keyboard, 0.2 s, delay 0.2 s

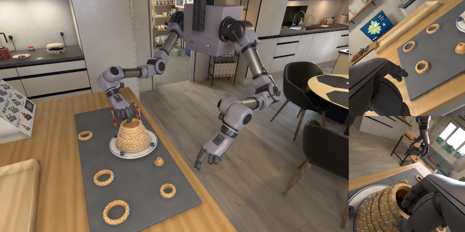R -245 581 910, 7 100 -6, 71 -9 -70, 22, tips 16 28 124, 22 65 125, 5 65 125, -12 42 61, -27 39 55. L 146 584 602, 0 100 1, 86 -1 51, 96, tips 15 12 123, 26 -106 124, 5 -106 125, -11 -41 66, -27 -37 59. Base. Camera 1583, 0 53 85, 100 -1 0

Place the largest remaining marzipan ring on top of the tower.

R> a12 r12 w29 e3 little 0 -1 1 L> d5 f8 s17 q4
